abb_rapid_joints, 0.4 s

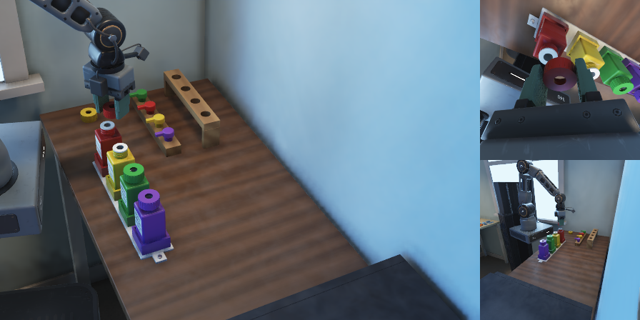R joints -21 0 135 -1 45 -31, 344 105 941, 1 -1 -100, 79 -61 1, 41. Torso joints 458. Base. Camera 345 -1092 1728, 19 76 -62, 98 -20 5
MoveAbsJ [-20.6,0.0,134.6,-0.8,44.8,-30.9], vmax, fine, tool0;
g_MoveTo 41.4;
Set_torso [458.2];
Set_base [0.0,0.0,0.0];

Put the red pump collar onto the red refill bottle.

MoveAbsJ [-23.4,-1.3,137.0,-0.2,43.9,-38.1], vmax, fine, tool0;
g_MoveTo 37.0;
Set_base [-0.2,0.0,0.0];
